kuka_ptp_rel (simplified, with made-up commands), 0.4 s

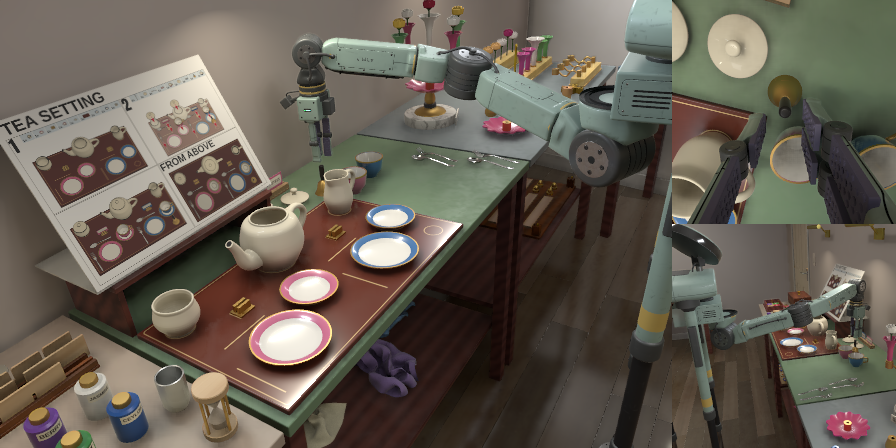R joints 28 105 -88 54 -79 100 16, 879 1 113, 0 0 -100, 19 -98 0, 31. Torso joints 545. Base. Camera 120 1090 643, 49 -72 -49, -85 -51 -9

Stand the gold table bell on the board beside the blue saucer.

PTP_REL {A1 -0.08, A2 -0.32, A3 -0.19, A4 -0.15, A5 -0.18, A6 -0.29, A7 -0.14}
